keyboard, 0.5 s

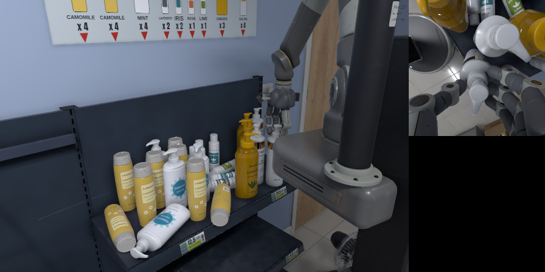R 287 370 1083, 0 100 5, -12 -5 99, 34, tips 0 -30 176, 30 27 178, 0 27 178, -30 27 178. Base. Camera 601, -1 33 94, 100 3 0

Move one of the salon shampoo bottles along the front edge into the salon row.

> f3 s2 x22 thumb 0 19 -7 index 0 -10 -3 middle 0 -12 -4 ring 0 -12 -4
